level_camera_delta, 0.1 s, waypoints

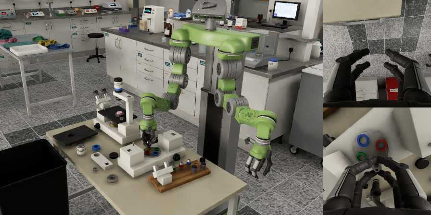R -61 868 1534, 0 100 1, -99 0 -15, 0, tips 19 -7 146, 18 6 146, -18 7 147, -18 -6 146. L 437 798 1154, 0 100 0, 85 0 53, 35, tips 18 25 147, 18 -25 147, -18 -25 147, -18 25 147. Base. Camera 976, 1 39 92, 100 -2 0

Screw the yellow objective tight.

R500497501499415499519t500489501i500511501m500510500r500489500 L500501499501499500500t500500500i500500500m500500500r500500500 B500500500
